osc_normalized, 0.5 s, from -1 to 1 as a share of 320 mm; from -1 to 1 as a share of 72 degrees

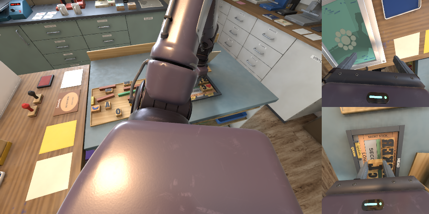R -80 -631 934, 0 1 -100, 37 -93 -1, 41. L 507 70 1037, 0 0 -100, 0 -100 0, 110. Base. Head -85 53. Camera 59 -76 1423, 5 -59 -80, -100 -9 0

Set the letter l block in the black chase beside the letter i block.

[-0.109, 0.004, -0.049, -0.005, 0.003, -0.007, 0.36, 0.001, -0.001, -0.001, 0.000, 0.000, 0.000, -1.00, 0.000, 0.000, 0.000, 0.000, 0.000]
